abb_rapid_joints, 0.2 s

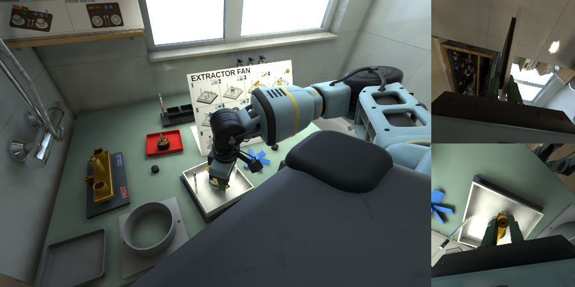R joints 95 65 -102 126 -102 78 33, 346 -289 69, 0 0 -100, -49 87 0, 23. L joints 45 86 -124 109 -115 -79 -110, 211 388 24, 87 -50 0, 0 1 100, 16. Torso joints 506. Base. Head -39 43. Camera 92 -52 556, 57 -46 -69, -63 -78 0
T_ROB_R: MoveAbsJ [94.9,64.8,-101.6,125.8,-101.7,78.0,33.1], vmax, fine, tool0;
T_ROB_R: g_MoveTo 23.3;
T_ROB_L: MoveAbsJ [45.2,85.7,-124.0,109.3,-115.2,-79.0,-109.7], vmax, fine, tool0;
T_ROB_L: g_MoveTo 15.6;
Set_torso [506.3];
Set_base [0.0,0.0,0.0];
Set_head [-38.9,43.4];

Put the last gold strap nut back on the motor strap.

T_ROB_R: MoveAbsJ [94.1,64.6,-100.9,125.6,-101.8,78.3,60.1], vmax, fine, tool0;
T_ROB_R: g_MoveTo 0.4;
T_ROB_L: MoveAbsJ [45.2,85.5,-124.1,109.0,-115.2,-79.4,-109.7], vmax, fine, tool0;
T_ROB_L: g_MoveTo 0.0;
Set_base [-0.1,0.1,0.0];
